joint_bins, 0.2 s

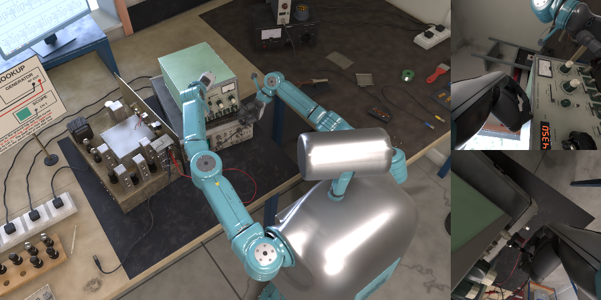R joints 67 15 -30 54 72 -93 129, 620 -96 192, 20 95 -26, -21 -22 -95, 0, tips 16 39 105, 19 56 108, 6 45 63. L joints 101 0 -89 31 113 -33 -57, 740 -24 339, 61 -10 -79, -29 89 -34, 0, tips 16 -40 105, 20 -51 108, 6 -43 69. Torso joints 360. Base. Camera -236 508 1389, 51 -32 -80, -58 -81 -5

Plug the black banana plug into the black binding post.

129 127 128 124 128 128 126 1 128 128 128 128 128 128 128 128 128 128 128 128 127 128 128 128 0 128 128 128 128 128 128 128 128 128 128 128 128 128
